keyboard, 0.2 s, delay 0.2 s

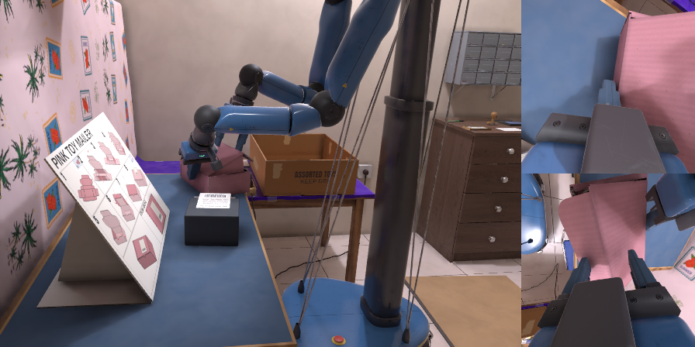R -90 336 1337, -29 94 -17, -81 -34 -48, 68. L -193 407 1252, -28 84 47, 86 0 51, 0. Base. Camera 467, 1 30 95, 100 -3 0

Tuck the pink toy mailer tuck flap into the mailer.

R> a11 f1 s6 i2 l3 x1
